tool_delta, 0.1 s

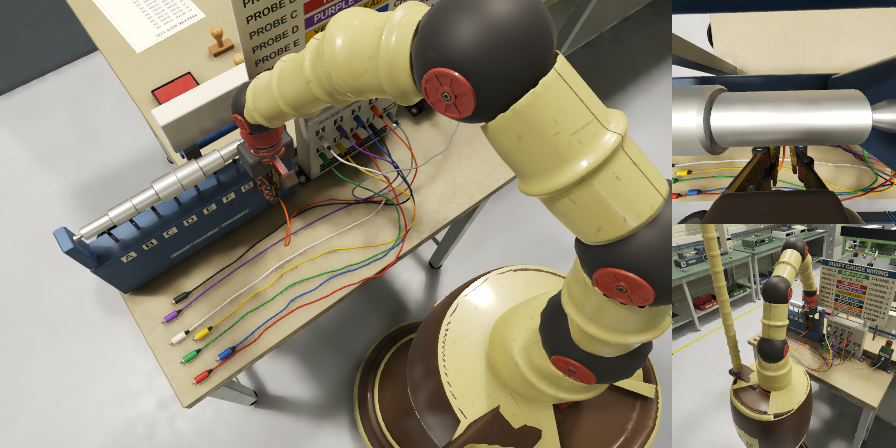R -117 861 455, -2 100 2, 80 1 60, 12. Camera 986, 2 92 40, 100 -2 0

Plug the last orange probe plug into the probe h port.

R497500499500500500514
